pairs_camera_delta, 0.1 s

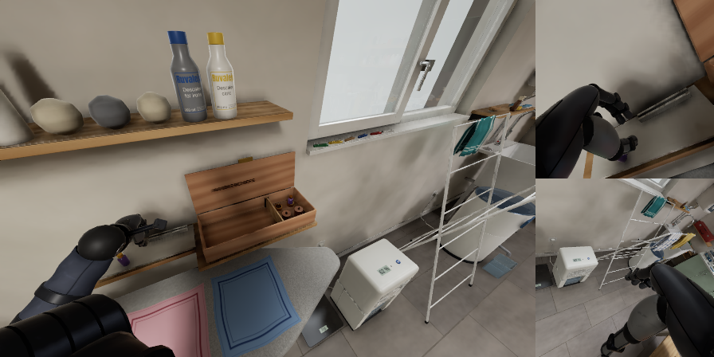R 584 146 33, 0 83 56, 44 -51 74, 96, tips 15 -12 123, 21 106 124, 4 106 125, -13 107 122, -28 104 102. L -399 190 578, -12 68 73, 46 69 -56, 25, tips 15 -27 124, 24 -67 125, 7 -66 125, -10 -40 66, -22 -39 60. Base. Head 26 34. Camera 1581, 0 -83 -56

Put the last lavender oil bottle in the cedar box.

R: position x=+0 y=+0 z=+0 | L: position x=-29 y=+8 z=-11 rotation rx=-0.5 ry=-0.5 rz=-1.0 grip=-1 thumb thumb_x=+0 thumb_y=-1 thumb_z=+0 index index_x=+0 index_y=+0 index_z=+0 middle middle_x=+0 middle_y=+0 middle_z=+0 ring ring_x=+0 ring_y=+0 ring_z=+0 little little_x=+0 little_y=+0 little_z=+0 | base forward=+0 left=+0 turn_left=+0.0 | head pan=-0.1 tilt=+0.1
